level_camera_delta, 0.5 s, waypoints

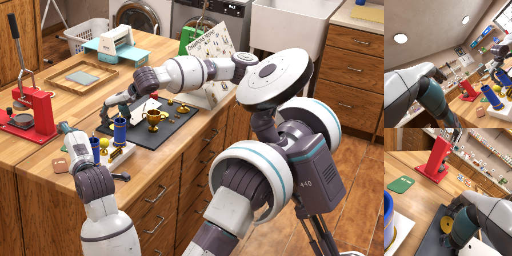R -218 1054 1778, 0 100 0, -90 0 44, 60, tips 21 18 153, 33 98 155, 9 98 155. L -285 858 1270, -38 66 65, 33 75 -57, 119, tips 21 14 152, 30 -130 154, 6 -130 154. Base. Camera 1081, 4 51 86, 100 -8 0

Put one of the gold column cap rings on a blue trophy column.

R500500500500500500486t500509500i500492500m500492500 L500500501499500500500i500500500m500500500 B500500500
